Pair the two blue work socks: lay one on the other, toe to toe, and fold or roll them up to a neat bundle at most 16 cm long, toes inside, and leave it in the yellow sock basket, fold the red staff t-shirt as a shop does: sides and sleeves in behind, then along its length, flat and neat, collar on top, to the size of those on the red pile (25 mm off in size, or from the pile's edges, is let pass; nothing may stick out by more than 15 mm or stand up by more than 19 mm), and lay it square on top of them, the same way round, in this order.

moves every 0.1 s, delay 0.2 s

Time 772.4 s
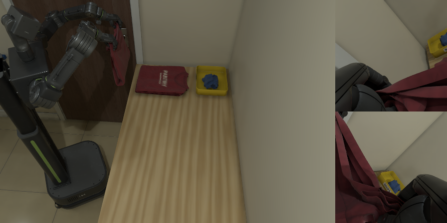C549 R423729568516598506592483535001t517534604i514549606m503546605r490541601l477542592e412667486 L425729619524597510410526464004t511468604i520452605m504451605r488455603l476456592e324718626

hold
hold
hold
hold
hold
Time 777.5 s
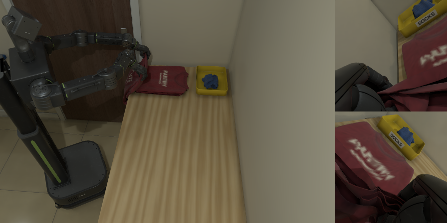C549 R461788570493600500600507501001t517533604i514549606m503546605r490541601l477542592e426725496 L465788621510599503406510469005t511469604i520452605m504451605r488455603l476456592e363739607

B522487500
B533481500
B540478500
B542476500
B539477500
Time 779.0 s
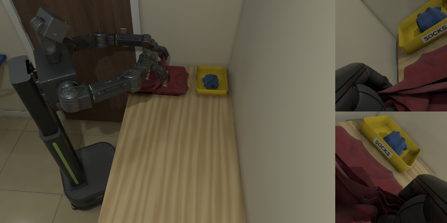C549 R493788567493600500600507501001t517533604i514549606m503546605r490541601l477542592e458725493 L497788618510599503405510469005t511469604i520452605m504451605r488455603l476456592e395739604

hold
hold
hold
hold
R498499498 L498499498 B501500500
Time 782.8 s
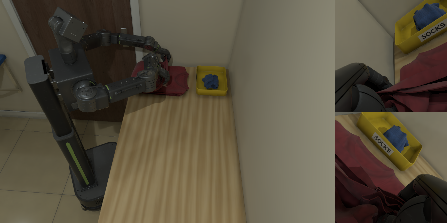C549 R498794567491600500600509497001t517533604i514549606m503546605r490541601l477542592e476727493 L502794618509600502405509471005t511469604i520452605m504451605r488455603l476456592e400742611

R508509497501502500500e497513502 L508509498
R508508497500502501500e496514501 L508508498
R508508497e496514502 L507507498501501500500
R508507498500502501500 L507507498
R507507498 L506506499500501501500
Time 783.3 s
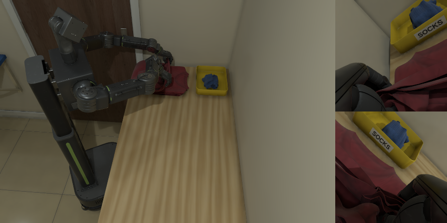C549 R502798566490600500599510495001t517533604i514549606m503546605r490541601l477542592e475732493 L505798617508600502404508472005t511469604i520452605m504451605r488455603l476456592e405744608

R506506498 L506506498
R505505498500501500500 L505505499
R503504498
hold
hold
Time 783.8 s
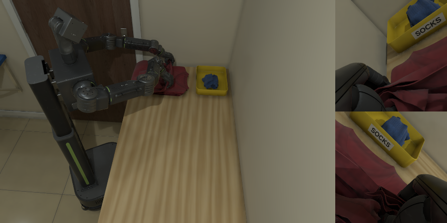C549 R504801566489599501599511493001t517534604i514549606m503546605r490541601l477542592e474734494 L507800617507600502404507473005t511469604i520452606m504451605r488455603l476456592e408745606

L500500499
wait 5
R502499498500501500500t500528485 L502500499
R504499498t499517492i503487495m500501499r499507502l497507502 L505499499500501500500t504483493i497506497m499501499r501497500l498493502
R507499498500502500500t496490501i503508501m500514502r499523504l496522502 L508499499500502500500t502509501i497486501m499484501r500482501l497480502
R509499498t496468501i503529500m500530501r499533502l500533499 L509498499t502530501i499471500m499475500r500469500l500471500
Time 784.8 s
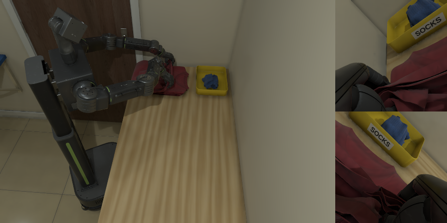C549 R504800566489599501599511493002t517533604i514549606m503547605r490543602l476543593e474734494 L508800617507600502404507473005t511469604i520451606m504450606r488454604l476454592e409745606

R510499498500502500500t496464499i502531498m500527500r500531499l502530496 L510498500500502500500t502536500i499469499m500472499r501473499l502474497
R510498497500502500500t498469498i502525497m500519499r501519497 L509497500500502500500t501534498r501484498l502484496
R510497497500502499500t499487498i501509498m500510498r501509498l502509497 L509497499500502499500t500514498i499492499m500492499r501490498l502491497
R510497497500502499500t500497500m500505499 L508497499501502499500t500502500m500498500r500495499l501494498
R508498498 L508497499i500501500
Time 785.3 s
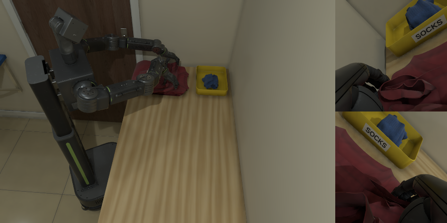C549 R509800566489599501599511490071t512496604i518582605m503578606r489580602l476580590e473734495 L512800618506600501403507476075t513506604i518418605m504419605r489422603l476423591e413744603

R507499498501502500500i500499500 L507498499500502500500t500497501
R504499498t500501500 L504498499500501500500t500498500
hold
hold
hold
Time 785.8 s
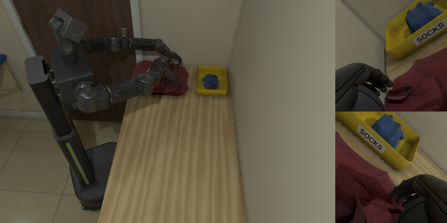C549 R512800566489599502599511488071t513498605i518581605m503581605r490581602l477580590e473734496 L515800618507600501403507478070t513502604i518419605m503419605r489419602l477418589e417743600

hold
L499499498
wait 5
R499494499500498499500t500503500i500496500m500496500r500497500l500498501 L498494498t500497500i500503500m500503500r500503500l500501500
R499488500500497499500t500504501i500496501m500498500r500493500l500495502 L497489498499501500500t500492501i500505501m500502500r500506500l500505502
R499484501501495499500t500514501i499491501m500496500r500493500 L496485498t500497500i500503500r500501500l500499500
R498484501502494498500t500501500i500498500m500499500r500499500l499500500 L495485497498502500500t500492501i500504501m500502500r500504500l500502501
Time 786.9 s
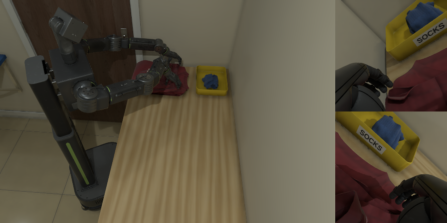C549 R512798566490600501599510490065t513501605i518577605m503579605r490577602l477577591e473733495 L515798618507600501403507478063t513498605i518423606m503421605r489423602l477421590e416743601

R498488505503491497500t500509500i500494500m500497500r500497500l500497500 L493488495498503499500t500502500i500499500r500499500l500501500
R497491509504489496500t500495499i500504500m501500500r500503500l500503499 L490491493497503499500i500499500m500501500l500502501
R496494514505487496500m500501500 L487494490496504499500
R495495517505486495500m500501500 L485496488494504499500
R495496518505486495500e497507501 L485497488494504499500
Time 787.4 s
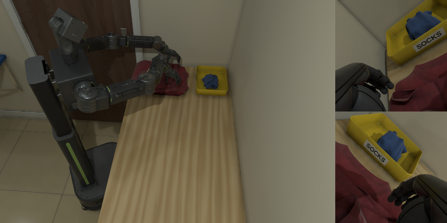C549 R511794569494600505600506503060t513504605i518576606m504577605r490577602l477577591e476731493 L512794616508600497402507481063t513498605i518423606m503423605r489423602l476421590e412742605

R496497516505488496500e496511500 L487497489495504500500
R497498510504492498500e497510499 L491498492
R499499504503496499500e499504500
Re499503500
hold
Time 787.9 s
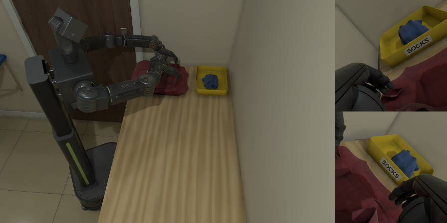C549 R510793576498599510598501518063t513502605i517577606m503577605r490578602l477579590e475734493 L508793612508599491401507486063t513499605i518423606m503423605r489422602l477422591e407743607

hold
hold
R500500503502504500500t500504500i500497500m500495500r500495500l500495501 L498499498498502500500t500497500i500504500m500504500r500504500l500503501
R501501508503508500500 L498500497497505500500
R501502511504511500500t500504500m500495500r500495500l500496501 L498501497496507501500m500504500
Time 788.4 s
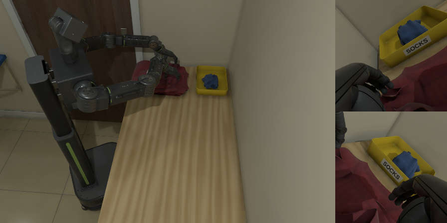C549 R510793577498599511599500517060t513503605i517576606m503575605r490575602l477576591e475734493 L507794612508599490401506487060t513498605i518425606m504424605r489424602l477423591e407743607

R501502512504511500500t500504500i500497500m500496500r500496500l500497500 L498501497496507501500t500501500i500499500m500501500
R500504508503508500500i500497500 L498501497496506500500t500492500i500503500m500502500
R500505504503506500500t500503500i500497500 L499502497t500500499i500501500m500501500
R500507501t499500500i500501500r500498500l500499500 L499502497499503500500t500495500i500502500m500502500
R500509500t500508500i500498500m500498500r500496500l500497500 L499502498499502500500t500502500i500499500m500499500
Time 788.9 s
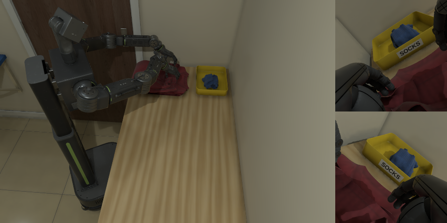C549 R511795581499599516600500505051t513508605i517572606m503570605r490570602l477572591e469736500 L507794611506599484400506495052t513493605i518428606m504427605r489426602l477425592e408744606

R500509499501502500500t500501500i500499500m500499500r500501500l500501500 L498502498499502500500m500499500
R499508499t500507500i500497500m500498500r500498500l500498500
R499505499t500497500m500501500r500502500l500502500 L498501498
R499502498 L499500498
hold
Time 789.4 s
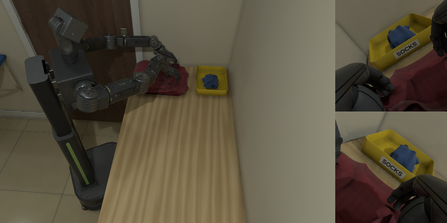C549 R511799582499598517600501502044t513513605i517570606m504569605r490568602l477570591e466738502 L507796611506598483400505497055t513494605i518427606m504427605r489426602l477425592e408745606

hold
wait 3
Rt500504500i500496500m500496500r500496500l500496500 L499500499i500499500r500503500l500503500
Rt500507500i500497500m500498500r500495500l500494500 L499502499t500493500i500503500m500502500
R499499497t500501500i500499500r500498500l500497500 L500504499t500499500i500501500r500502500
Rt500504500i500497500m500498500r500497500l500497500 L500504499t500496500i500502500r500504500l500503500
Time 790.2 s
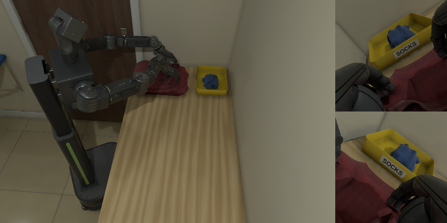C549 R511799582499598517600500502043t513512605i517567606m504568605r490567602l477568591e466738502 L507796611506598483400505497054t513493605i518427606m504427605r489428602l477427592e408745606

Rt501514497i500491498m500495499r500494500l500495500 Lt501485498i500508499m500506499r500505500l500505500
Rt500503499i500498499m500499500r500498500l500498500 Lt500499500i500501500m500501500r500502500l500501500
Rt500496500i500502500m500499500r500502500l500502500 Lt500503500r500498500l500498500
Rm500501501 Lt499508500i500497500m500498500
hold
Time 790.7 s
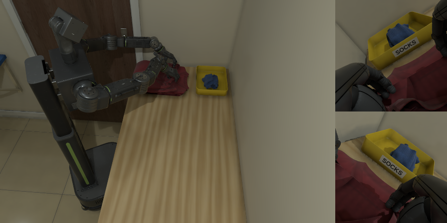C549 R511799581499599517600500502036t513516604i517564605m504565605r490565602l477566592e466738502 L507797611506598483400505497046t513488605i518430606m504430605r489431602l477429592e409745605

hold
hold
Rt500505500i500495500m500495500r500495500l500495500 Lt500495500i500505500m500504500r500504500l500505500
Rt500511500i500490500m500489500r500490500l500494500 Lt500489500i500510500m500510500r500510500l500510500
Rt500505500i500498500m500498500r500494500l500494500 Lt500488500i500512500m500512500r500512500l500512500
Rt499500500i500499500m500498500r500499500l500499500 Lt500497500i500501500m500501500r500506500l500504500
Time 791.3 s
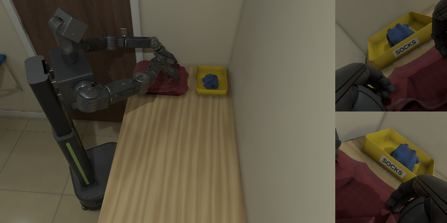C549 R511799581499598517600500502031t513517605i517561605m504561606r490561602l477563592e466738502 L507797611506598483400505497040t512487604i518435605m504434605r489434603l477433592e409745605

Rt500503500i500496500m500496500r500497500l500495500 Lt501489498i500505499m500502500r500505500l500504500
Rt500506499i500495499m500496499r500494500l500493500 Lt502481495i500510498m500504499r500504500l500503500
Rt501515496i500492498m500495498 Lt502478493i500513497m500507498
Rt502522493i500488497m500493498r500494500l500495500 Lt501484495i500510498m500507499r500504500l501504500
Ri500490497m500494498 Lm500505499r500504500l501504500
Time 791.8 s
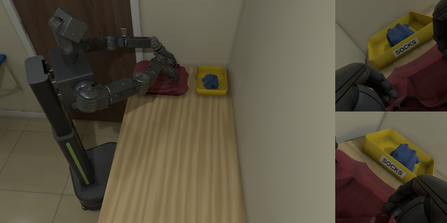C549 R511799581499598517600500502017t513526604i517555605m504555605r490554602l477555592e466738502 L507797611506598483400505497007t514465601i518448604m504443604r489444603l476442592e409745605

Ri500493498l500497500 Lt500499501i500503500m500503500r500504500l500504500
Rt500503499m500497499r500497500l500496500 Lt499503502i500502500r500504500l500504500
Rt500497502i500499501m500499501r500497500 Lt499505502i500501500m500500501r500504500l500504500
Rt500494503i500500501m500500501r500497500 Lt499506502
Rt500494503i500501501m500501501r500497500l501498500 Lt500506502i500499501l500502500
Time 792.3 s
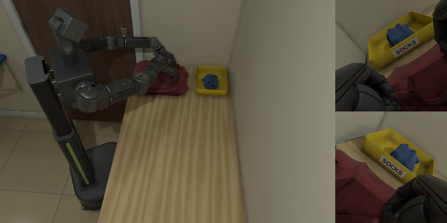C549 R511799581499598517600500502000t514539600i518548603m504549603r490549602l476550592e466738502 L507797611506598483400505497002t513464601i518450604m504447604r489450603l477448592e409745605

Rt499495502m500500501r500497500l500498500 Lt500505502
Rt499496502l500498500 Lt500504502i500498501
Rt499497501 Lr500501500l500501500
Rt500497501l500499500
Rt500504499i500497500m500498500r500499500l500499500 Lt500495498i500503499m500502500r500502500l500501500
Rt501512495i500493498m500496498 Lt501487495i499507498m500504499
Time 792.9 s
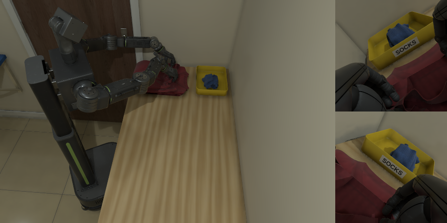C549 R511799581499598517600500502005t513531604i518549604m504549605r490545602l476547592e466738502 L507797611506598483400505497011t513471604i518449605m504447604r489452603l477450592e409745605

Rt502519492i499490497m500495498 Lt502481492i499511496m500506498
Ri499492497m500495498r500499500l500499500
Ll500501500
Ri500492497l500498500 Lt502488495i500509497
Rr500499500 Lm500502500r500501500
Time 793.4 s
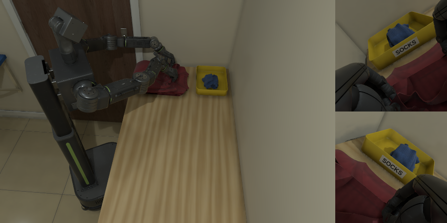C549 R511799581499598517600500502000t513540601i518545604m503546604r490544603l476545592e466738502 L507797611506598483400505497000t513462601i518451604m504452603r489453603l477452592e409745605

Rt502511495m501495498 Lt502488495l500501500
Ri499491496 Li499511497r500502500l500502500
Rr500499500 Lt502487494i499511496m500502499
Rt502511495l501499500 Lm500503499
Lt502486494i499511496r500501499l500501500
hold
Li499512496r500501500
Lm500503499l500501500
Lt502486493r500501500
R501498496500499499500 L502498498t502485493
R503496495499499498500 L506497497501499499500i498513495r500501500
R505494493499498498500 L510496497
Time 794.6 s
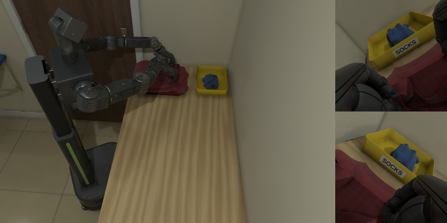C549 R512799581500599517600500502000t513540601i518545604m504547605r490542603l477543592e466738501 L508797611506598483400506497000t513462602i518452606m503454604r489457602l476455592e409745605

R506493492499497498500 L513495497502498499500m501503499l501501500
R507493492499497497500 L514495496502498498500
R507493492499497497500 L514495496502498498500
R505493493499497498500 L513495496502498498500m500503499
R505494493499498498500 L510496497
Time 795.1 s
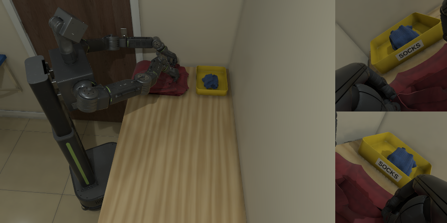C549 R515796579503599515600496506000t513540601i518545604m504547605r490542603l477543592e470737498 L514796611508599485400508495000t513462602i517451606m504454604r489457602l477456592e414744602

L506497497
Lr500501500
L500498499501500499500
hold
Lm500503499
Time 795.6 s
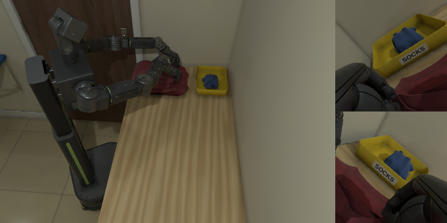C549 R516795578504599515600495507000t513540601i518545604m504547605r490542603l477543592e471736497 L516795610509599486401508494000t513462602i517451606m504455604r489458602l477456592e417744600

hold
B503500498
Lt502484493 B511501492
B519502487
R502501499 B520502487
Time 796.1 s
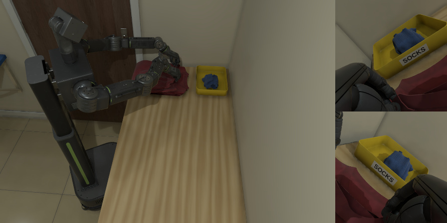C549 R518795577505599515600494506000t513540601i518545604m504547605r490542603l477543592e473736497 L518795610510599487401509495000t513462602i517451606m503455604r489458602l477456592e419744600

Li500514494l500501500 B512502492
Lm500504498
hold
Lt502484492
hold
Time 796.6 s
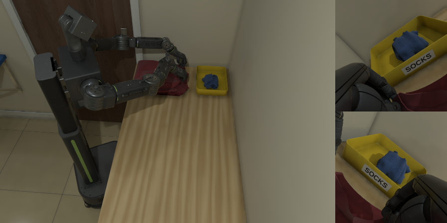C549 R525795577505599515600495504000t513540601i518545604m504547605r490542603l477543592e478736497 L527795610509599486400509498000t513462603i518451606m503454604r489458602l477457592e426744603

hold
hold
L499498498
hold
hold
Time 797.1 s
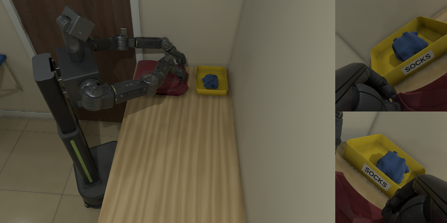C549 R525796576504599514600495504000t513540601i518545604m504547605r490542603l477543592e478736497 L527795609509599486400509498000t513462603i518451606m503454604r489458602l477457592e427744602

hold
hold
hold
hold
R499492497 L499491499
